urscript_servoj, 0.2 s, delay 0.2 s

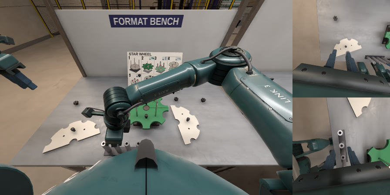R joints 95 1 -99 112 -92 67 16, 268 122 162, -3 24 -97, 99 10 0, 38. L joints 139 80 -124 97 -80 97 6, 414 465 306, 12 -3 -99, -17 -99 1, 30. Torso joints 413. Base. Head 0 45. Camera 111 0 543, 71 0 -71, 0 -100 0
servoj([1.6644, 0.0103, -1.7194, 1.9496, -1.6012, 1.1615, 0.2756]) # right
rq_move(167) # right
servoj([2.4331, 1.3880, -2.1572, 1.6890, -1.4036, 1.6963, 0.1062]) # left
rq_move(186) # left
set_torso([0.413])
set_base([0.000, 0.000, 0.0000])
set_head([-0.0005, 0.7846])

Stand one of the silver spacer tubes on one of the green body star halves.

servoj([1.6277, -0.0212, -1.7523, 1.9110, -1.6392, 1.1335, 0.2510]) # right
servoj([2.4366, 1.4635, -2.1136, 1.5380, -1.5076, 1.7494, 0.0549]) # left
set_base([0.000, 0.000, 0.0002])
set_head([-0.0006, 0.7822])
